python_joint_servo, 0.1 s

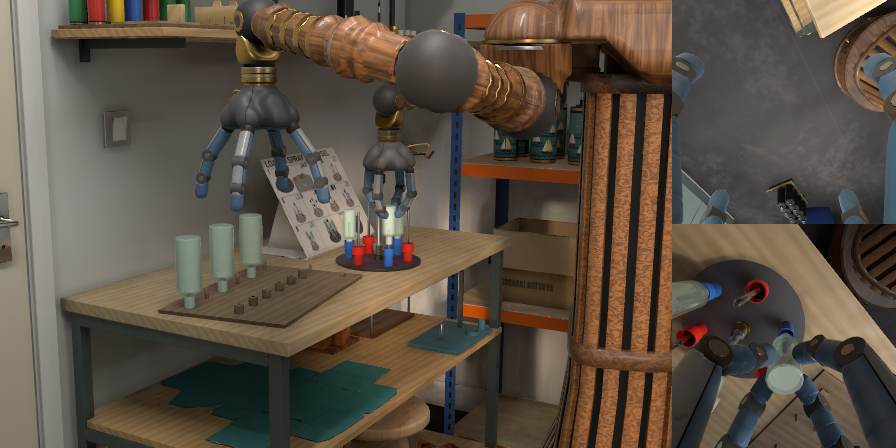R joints 79 94 -96 138 87 -85 -17, 454 -355 974, -1 -4 -100, 25 97 -4, 30, tips 0 -24 179, 25 0 179, 0 26 178, -25 0 179. L joints 84 96 -74 123 104 -99 130, 503 446 1136, 0 0 -100, 0 -100 0, 195, tips 0 110 179, 110 0 179, 0 -110 179, -110 0 179. Torso joints 304. Base. Camera -25 1847 1357, 27 -95 -18, -96 -27 0
right.servo_j([1.386, 1.640, -1.671, 2.408, 1.527, -1.487, -0.298])
right.gripper.move(0.030)
right.move_thumb(0.000, -0.024, 0.179)
right.move_index(0.025, 0.000, 0.179)
right.move_middle(0.000, 0.026, 0.178)
right.move_ring(-0.025, 0.000, 0.179)
left.servo_j([1.470, 1.683, -1.300, 2.139, 1.814, -1.735, 2.275])
left.gripper.move(0.195)
left.move_thumb(0.000, 0.110, 0.179)
left.move_index(0.110, 0.000, 0.179)
left.move_middle(0.000, -0.110, 0.179)
left.move_ring(-0.110, 0.000, 0.179)
torso.move(0.304)
base.move(0.000, 0.000, 0.000)

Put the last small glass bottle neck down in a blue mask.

right.servo_j([1.392, 1.613, -1.710, 2.408, 1.479, -1.472, -0.300])
right.gripper.move(0.015)
right.move_thumb(0.000, -0.014, 0.174)
right.move_index(0.010, 0.000, 0.171)
right.move_middle(0.000, 0.012, 0.172)
right.move_ring(-0.009, 0.000, 0.171)
